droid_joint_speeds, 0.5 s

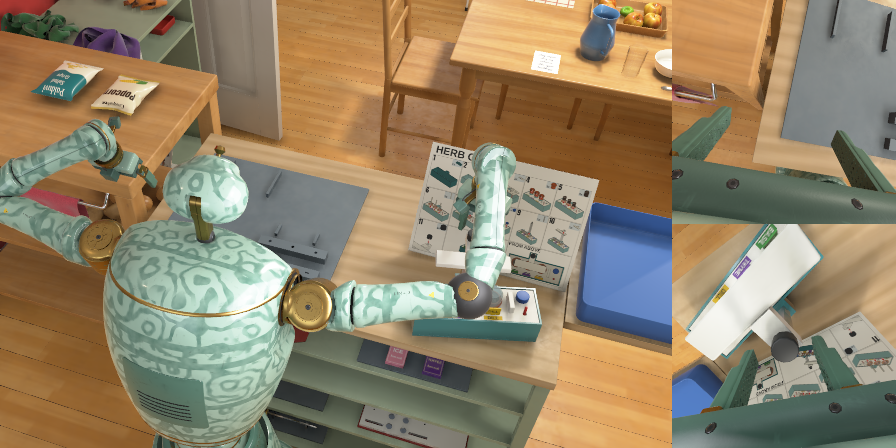R joints 151 77 -108 87 -150 159 138, 442 -522 245, 0 2 -100, 30 95 2, 60. L joints 123 89 -63 144 151 -126 102, 362 332 227, 44 -1 -90, 0 -100 1, 110. Torso joints 199. Base. Camera -713 -537 1391, 67 20 -72, 31 -95 2

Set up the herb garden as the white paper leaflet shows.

[0.25, -0.15, -0.12, 0.36, 0.37, 0.00, 0.18, 0.46, 0.00, 0.00, 0.00, 0.00, 0.00, 0.00, 0.00, 0.00, 0.000, 0.000, 0.000, 0.000]
